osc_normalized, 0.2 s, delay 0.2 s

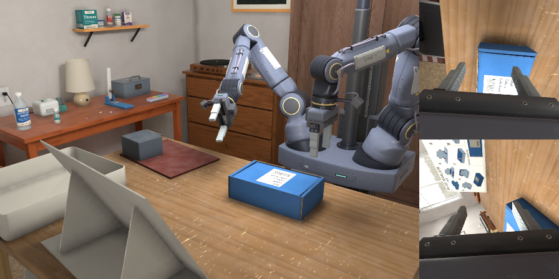R 528 -238 177, 84 36 -40, -42 -3 -91, 79. L 482 102 173, 0 0 -100, 100 5 0, 80. Base. Camera 1479 532 570, -72 -61 -33, -64 77 -1

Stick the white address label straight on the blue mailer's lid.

[0.000, 0.000, 0.000, 0.000, 0.000, 0.000, -0.45, -0.037, 0.222, 0.070, 0.000, 0.000, 0.000, -0.45, 0.000, 0.000, 0.000]
